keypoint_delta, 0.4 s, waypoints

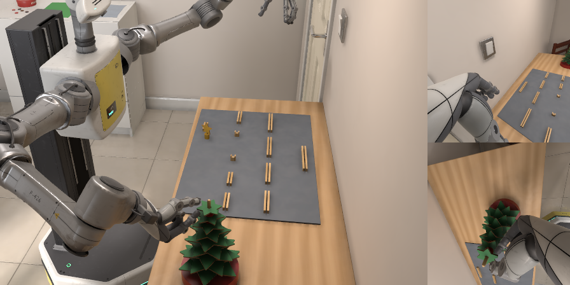R -45 669 752, 75 8 65, -6 100 -5, 7, tips 16 34 134, 17 67 135, 7 47 80, -11 44 71. L 214 543 1654, -28 90 -32, -74 0 67, 104, tips 9 10 133, 25 -112 135, 6 -113 135, -11 -113 131. Base. Camera 893, 0 55 83, 100 1 0

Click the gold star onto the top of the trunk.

R487497521490498512486506514t500500500i500501500m500500500r500500500 L500500500i500500500m500500500 B500500500
